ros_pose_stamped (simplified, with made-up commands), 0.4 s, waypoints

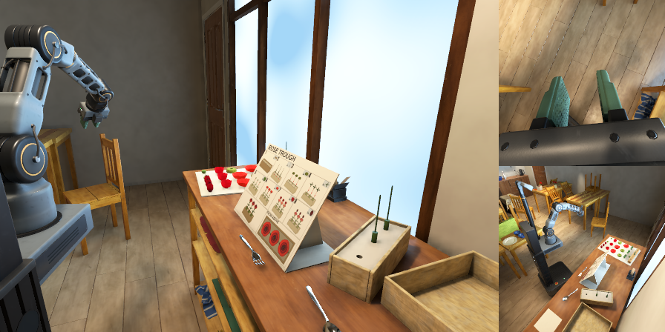R 627 68 327, 47 53 -71, 74 -67 -1, 36. Base. Camera -631 -510 500, 96 -7 -28, -7 -100 0
pose: {position: {x: 0.6274, y: 0.0677, z: 0.3272}, orientation: {x: -0.846, y: -0.372, z: -0.349, w: 0.158}}
gripper: {position: 0.0356}
base: {forward: 0.0000, left: 0.0000, turn_left: 0.000}

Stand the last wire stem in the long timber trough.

pose: {position: {x: 0.6282, y: 0.0677, z: 0.3267}, orientation: {x: -0.846, y: -0.372, z: -0.348, w: 0.158}}
base: {forward: 0.1119, left: -0.0003, turn_left: -0.008}
